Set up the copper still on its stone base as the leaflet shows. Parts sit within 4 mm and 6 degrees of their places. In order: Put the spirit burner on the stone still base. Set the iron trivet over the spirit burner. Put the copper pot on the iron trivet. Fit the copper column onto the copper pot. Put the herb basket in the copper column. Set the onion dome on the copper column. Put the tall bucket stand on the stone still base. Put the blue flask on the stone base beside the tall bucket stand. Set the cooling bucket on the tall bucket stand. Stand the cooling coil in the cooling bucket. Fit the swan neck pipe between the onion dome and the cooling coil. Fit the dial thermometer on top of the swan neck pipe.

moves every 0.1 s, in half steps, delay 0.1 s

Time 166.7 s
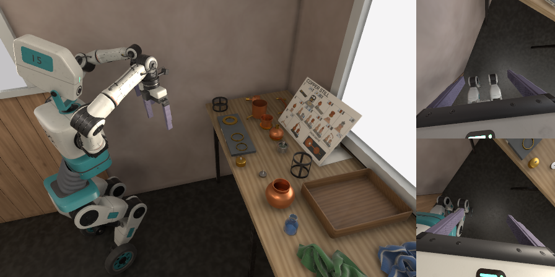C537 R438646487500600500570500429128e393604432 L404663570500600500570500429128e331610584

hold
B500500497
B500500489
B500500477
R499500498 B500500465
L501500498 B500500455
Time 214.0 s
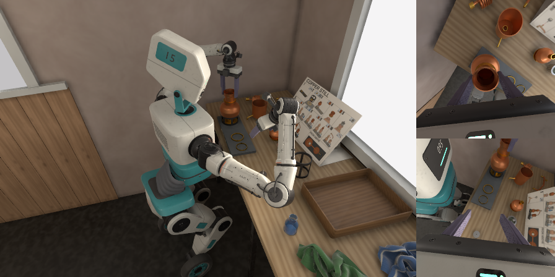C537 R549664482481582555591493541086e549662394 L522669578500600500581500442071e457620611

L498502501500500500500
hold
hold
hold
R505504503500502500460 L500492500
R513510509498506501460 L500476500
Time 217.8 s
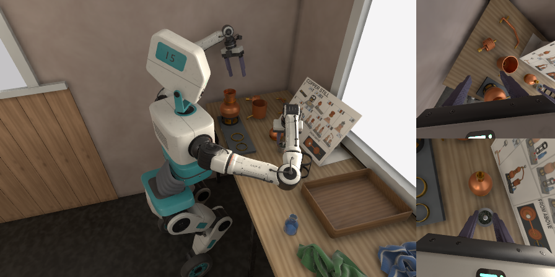C537 R586706510507594534598500481021e564672420 L538661621521597490577477440085e457626615

hold
hold
hold
R500486500
R498468501
R493448506501498502500
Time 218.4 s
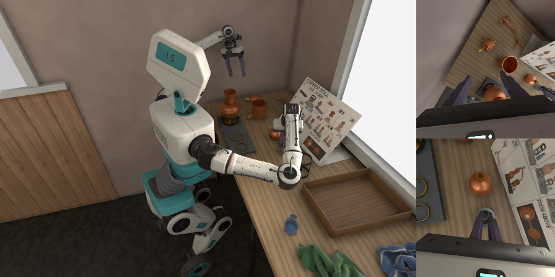C537 R586703510507594534598500481013e565671421 L538661621521597490577477440085e457626615

R484436517503494505500
R464422536509488512500
R444414556513484517500
R433412567515482519500
R426414573515480519500
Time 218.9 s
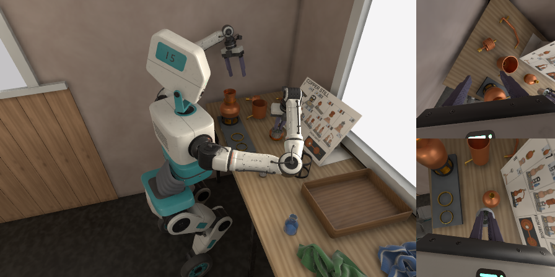C537 R574682521491591542599513493013e568664433 L538661621521597490577477440085e457626615

R425418578514482515500
R424420580511486511500e502460572
R424426580508492508500e497452575
R424430582505496503500e490446579
R427434583499500498500
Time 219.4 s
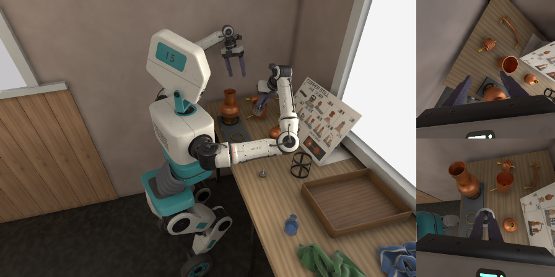C537 R554660543478585547597522505013e568652454 L538661621521597490577477440085e457626615

R427438583496504493500 L500500500
R427444585494506487500
R430448587492510484500
R432456586489512482500
R433464584489512482500
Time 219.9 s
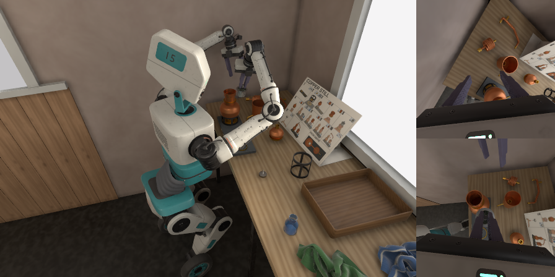C537 R534645566491591540599511497013e552631481 L538661621521597490577477440085e457626615

R439478576490512484500e405436577
R451492565492510486500e412448557
R471510541496506491500e449476528
R490524517
R499528502
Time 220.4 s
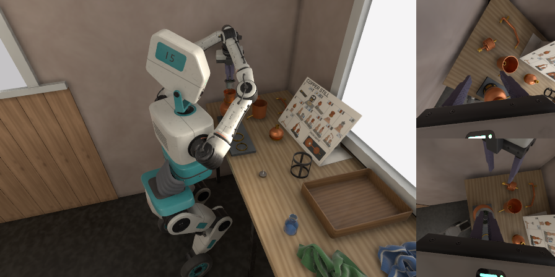C537 R522645580504594534599500490013e535621494 L538661621521597490577477440085e457626615

R500526500
R500516500
hold
hold
hold
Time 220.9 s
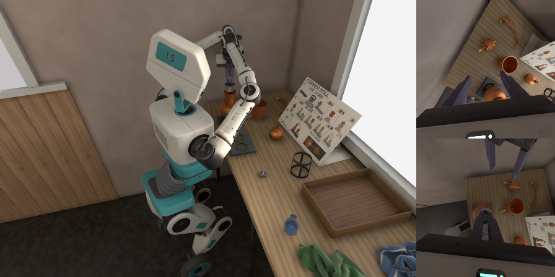C537 R523649580503594534599500490013e537623494 L538661621521597489577477440085e457626615

hold
R500502500
R499506498498500499500
R499510498
R500512500498500501500
R502512499
R500510500
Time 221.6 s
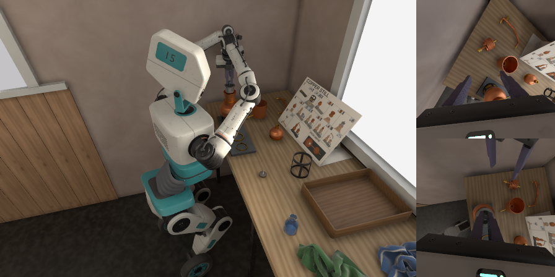C537 R523651580503594533599500490013e538624494 L538661621521597489577477440085e457626615

R500510500
R500510500
R500512500
R500512500
R500510500
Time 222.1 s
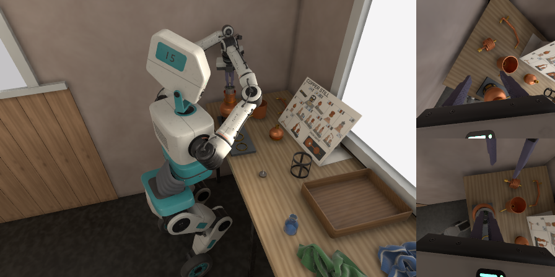C537 R523654580504594533599500490013e540626494 L538661621521597489577477440085e457626615

R500510500
R500510500
R500510500
R500512500
R500512500
